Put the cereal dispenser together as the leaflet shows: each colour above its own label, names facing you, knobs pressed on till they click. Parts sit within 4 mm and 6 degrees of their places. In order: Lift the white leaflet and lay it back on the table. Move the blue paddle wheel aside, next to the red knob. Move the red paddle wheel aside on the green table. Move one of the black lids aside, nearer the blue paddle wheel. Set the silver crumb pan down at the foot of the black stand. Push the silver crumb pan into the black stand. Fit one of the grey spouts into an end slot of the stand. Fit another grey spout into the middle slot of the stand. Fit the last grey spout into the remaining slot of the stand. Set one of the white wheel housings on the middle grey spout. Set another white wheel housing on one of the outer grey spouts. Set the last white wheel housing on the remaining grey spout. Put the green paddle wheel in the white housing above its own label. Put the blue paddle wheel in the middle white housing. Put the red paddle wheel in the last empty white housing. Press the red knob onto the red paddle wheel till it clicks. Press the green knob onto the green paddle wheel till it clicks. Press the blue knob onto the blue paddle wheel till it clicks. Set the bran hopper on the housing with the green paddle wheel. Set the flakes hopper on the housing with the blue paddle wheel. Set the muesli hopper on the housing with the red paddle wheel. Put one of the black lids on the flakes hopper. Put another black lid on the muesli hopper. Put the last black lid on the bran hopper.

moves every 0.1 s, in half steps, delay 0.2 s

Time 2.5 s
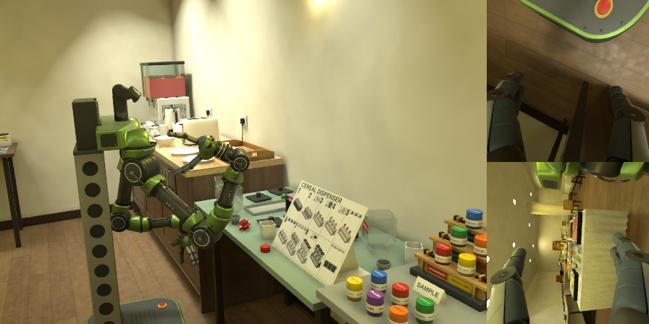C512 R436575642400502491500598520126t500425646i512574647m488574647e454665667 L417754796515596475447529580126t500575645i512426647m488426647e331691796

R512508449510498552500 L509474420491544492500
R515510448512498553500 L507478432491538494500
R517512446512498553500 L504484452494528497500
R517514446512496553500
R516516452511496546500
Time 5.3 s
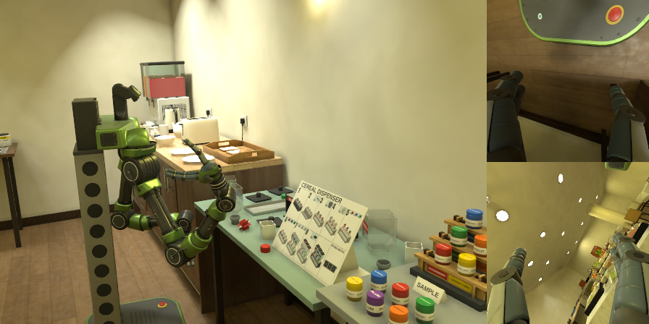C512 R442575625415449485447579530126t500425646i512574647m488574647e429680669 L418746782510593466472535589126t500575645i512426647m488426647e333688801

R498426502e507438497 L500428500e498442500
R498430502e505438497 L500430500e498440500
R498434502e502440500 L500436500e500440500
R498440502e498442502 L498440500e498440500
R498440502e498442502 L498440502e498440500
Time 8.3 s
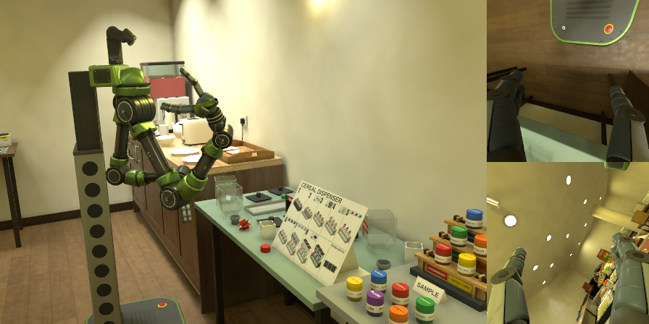C512 R442518625415449485447579530126t500425646i512574647m488574647e429623669 L419689782510593466472535589126t500575645i512426647m488426647e333631801

L498498502
R496490501e500494500 L498492500e498492500
R498480502e500484500 L498482500e498482500
R496468501e500470500 L498468500e498470500
R495456503e500458502 L498456502e498456500
R495444503e500448500 L498444502e498448500
R496432501e504440499 L498432502e498442500
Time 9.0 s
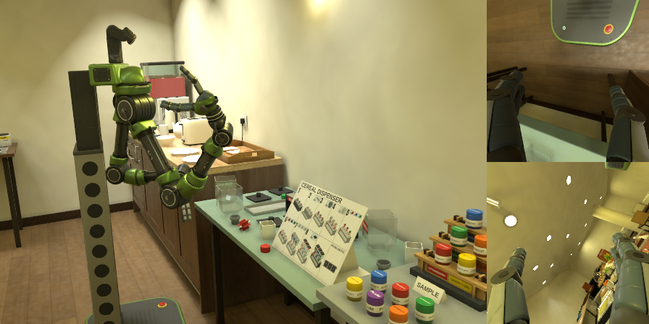C512 R442514625415449485447579530126t500425646i512574647m488574647e429619669 L418685782510593466472535589126t500575645i512426647m488426647e333627801

R498428502e507436497 L500428502e500440500
R498428502e507436497 L500428500e500440500
R498432502e502438498 L500434500e500440500
R496436501e500440500 L498438500e498440500
R496436501e500440500 L498438502e498440500
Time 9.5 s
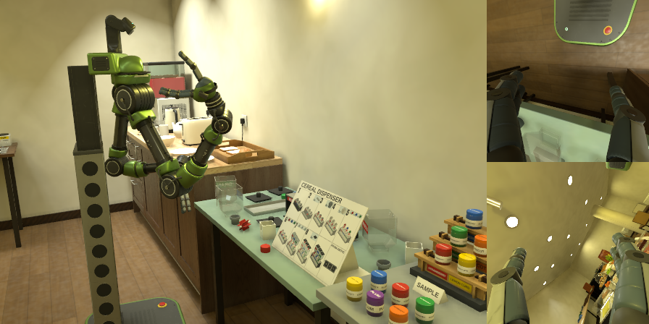C512 R442501625415449485447579530126t500425646i512574647m488574647e430607668 L419672782510593466472535589126t500575645i512426647m488426647e333616801

R496440501e498442502 L498442502e498440500
R496440501e498442502 L498440502e498440500
R498438502e500440500 L498440502e498440500
R498440502e498442502 L498440500e498440500
R498438502e500440500 L498440500e498440500
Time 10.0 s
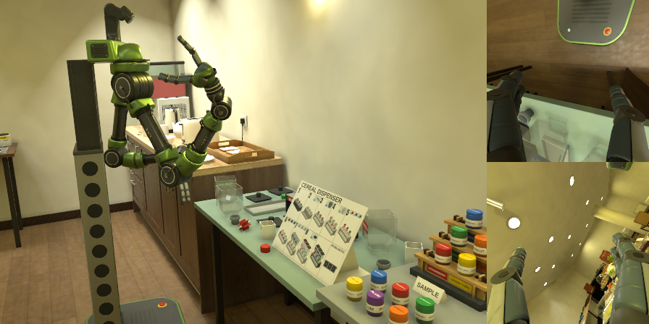C512 R442490625415449485447579530126t500425646i512574647m488574647e430596668 L418662782510593466472535589126t500575645i512426647m488426647e333604801

R495438503e500440500 L498438500e498440500
R495440503e498442502 L498442502e498440500
R495438503e500440500 L498438502e498440500
R496438501e500442500 L498440502e498440500
R496440501e500442500 L498440502e498440500
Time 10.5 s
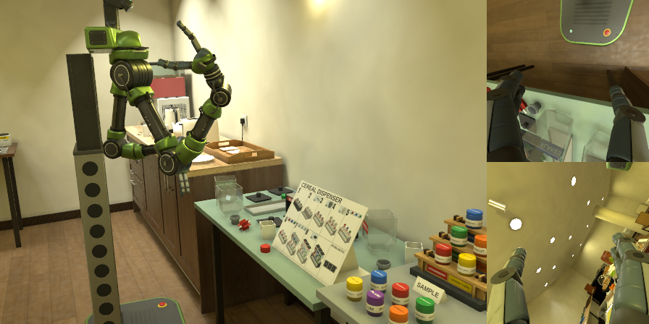C512 R442479625415449485447579530126t500425646i512574647m488574647e430584668 L419650782510593466472536589126t500575645i512426647m488426647e333593801

R496440501e498442500 L498442502e498440500
R496440501e500442500 L498440502e498440500
R496438501e500442500 L498440502e498440500
R496438501e500442500 L498440500e498440500
R496442501e498442502 L498444500e498440500
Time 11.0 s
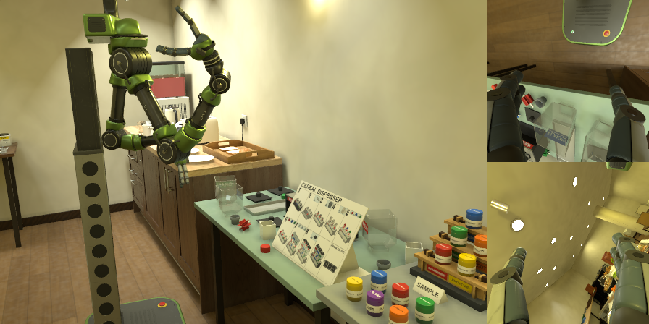C512 R442468625415449485447579530126t500425646i512574647m488574647e430573668 L418639782510593466472535589126t500575645i512426647m488426647e333582801

R496450501e493446505 L498452500e498440500
R498462502e491456505 L498462502e498450500
R497476504 L498476502
hold
hold
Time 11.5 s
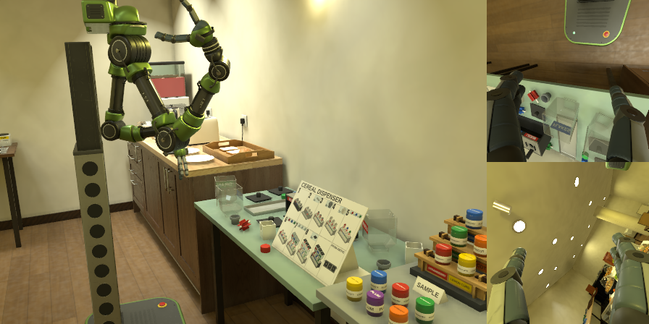C512 R442458625415449485447579530126t500425646i512574647m488574647e429563669 L418629782510593466472536589126t500575645i512426647m488426647e333571801

hold
R496496501
hold
hold
hold
B504498501
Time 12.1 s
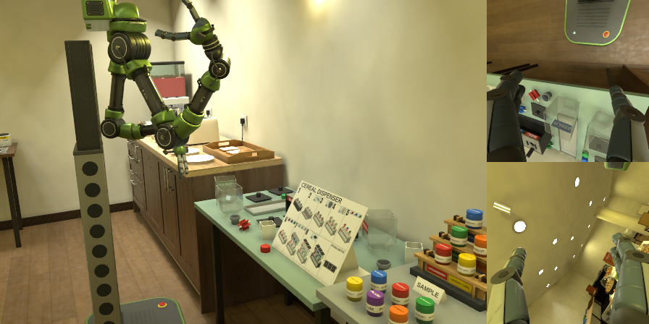C512 R442457625415449485447579530126t500425646i512574647m488574647e429562669 L418628782510594466472535589126t500575645i512426647m488426647e333571801

B513495505
B526489510
B539485515
B548481518
B553479520
B554478521
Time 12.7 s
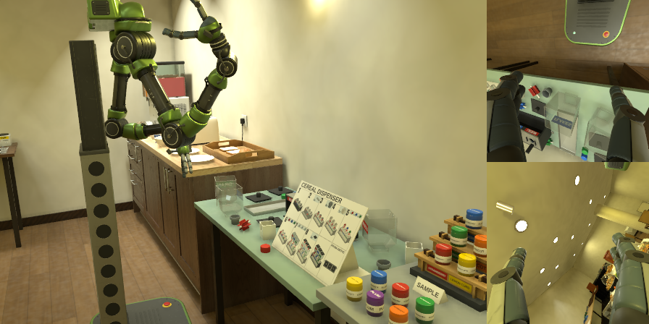C512 R460457627416449481446579528126t500425646i512574647m488574647e447562671 L431628783512593466469536588126t500575645i512426647m488426647e346571800

B552480520
L492498500499500498500 B544483517
B534486513
B521491509
B509496504
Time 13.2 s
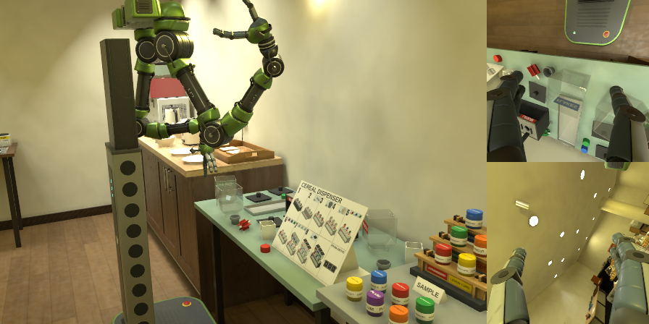C512 R495458633418449476444579525126t500425646i512574647m488574647e477562676 L455629787513593467464536586126t500575645i512426647m488426647e368570798

hold
hold
L498498501
hold
hold
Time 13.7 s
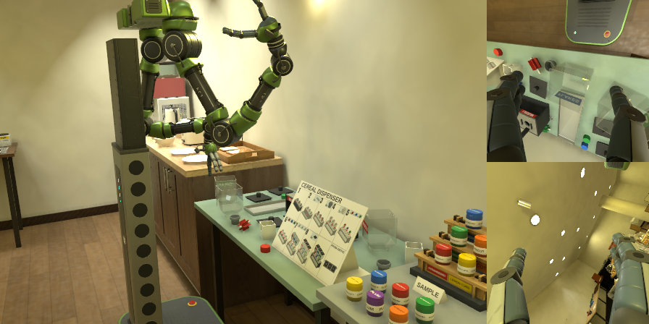C512 R496457634417449475444579524126t500425646i512574647m488574647e480562676 L456628787514593467463536586126t500575645i512426647m488426647e370570797

hold
hold
hold
hold
hold
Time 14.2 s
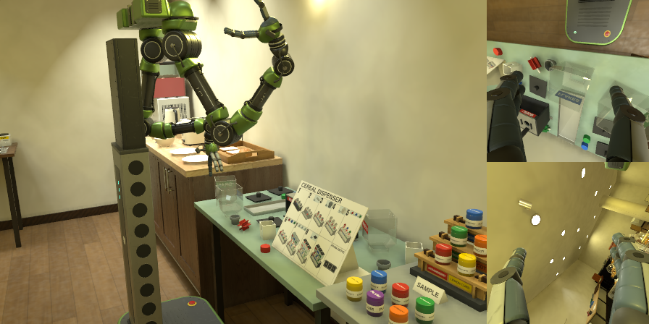C512 R499457634418449475444579524126t500425646i512574647m488574647e480562676 L458628787514593467463536585126t500575645i512426647m488426647e370571797

hold
hold
R509514498500492506500t500505500i500495500m500495500
R520530495503484511500t500512500i500488500m500488500
R534550491505474520500
